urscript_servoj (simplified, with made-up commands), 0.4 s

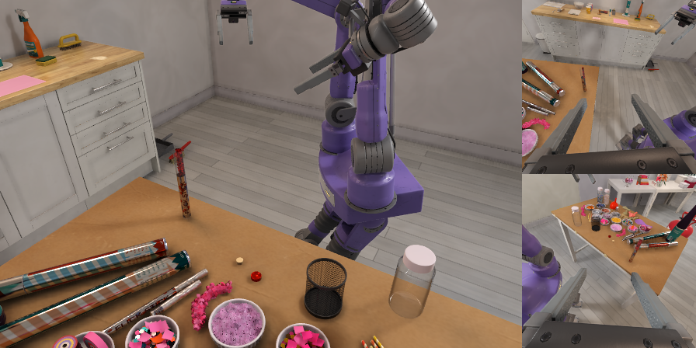R joints 12 -6 62 53 95 75, 348 -58 401, 0 80 -60, 100 2 3, 80. L joints 80 -11 65 56 114 83, 213 364 422, 61 -54 -59, -53 -82 20, 80. Torso joints 299. Camera 401 1168 712, -9 -83 -55, -99 11 -1
right: servoj([0.2096, -0.1113, 1.0842, 0.9255, 1.6628, 1.3067])
right: rq_move(0)
left: servoj([1.3949, -0.1947, 1.1265, 0.9765, 1.9927, 1.4534])
left: rq_move(0)
set_torso([0.299])

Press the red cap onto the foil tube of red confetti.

right: servoj([0.1879, -0.1157, 1.1039, 0.9281, 1.6385, 1.3248])
right: rq_move(80)
left: servoj([1.3820, -0.1943, 1.1466, 0.9680, 1.9698, 1.4757])
left: rq_move(128)
